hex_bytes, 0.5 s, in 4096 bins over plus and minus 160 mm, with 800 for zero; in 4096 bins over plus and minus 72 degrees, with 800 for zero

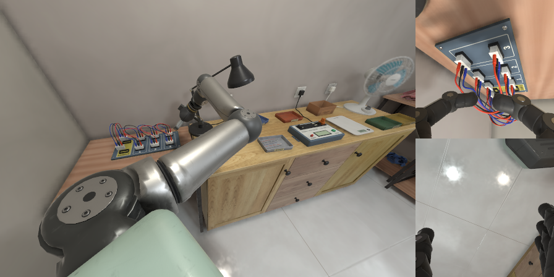R 480 557 -187, 0 100 0, -71 0 71, 126, tips 0 -75 145, 23 74 147, 0 74 147, -23 74 147. L -173 424 653, -61 78 14, -21 1 -98, 16, tips 0 18 129, 23 -103 129, 0 -16 131, -23 -101 131. Base. Head 45 38. Camera 552, 0 62 79, 100 0 0

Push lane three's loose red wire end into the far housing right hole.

8027FA8028008008000008008008008008008008008008008008008007EA8BA74D7DA8027D4E11800800800800800800800800800800800800800800800800800
